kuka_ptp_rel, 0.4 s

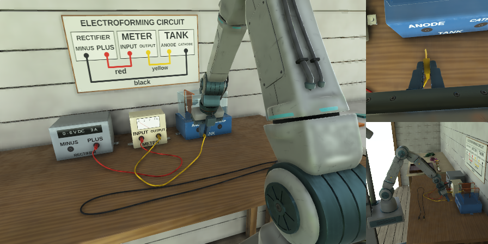R joints 16 21 -2 116 9 18 -13, 571 -153 51, 41 -9 -91, -22 -98 0, 11. Torso joints 456. Base. Camera -65 273 347, 84 -45 -31, -48 -87 -5

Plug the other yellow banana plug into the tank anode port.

PTP_REL {A1 0.36, A2 0.47, A3 0.19, A4 -0.35, A5 0.14, A6 -0.10, A7 -0.31}
GRIP(0.2)
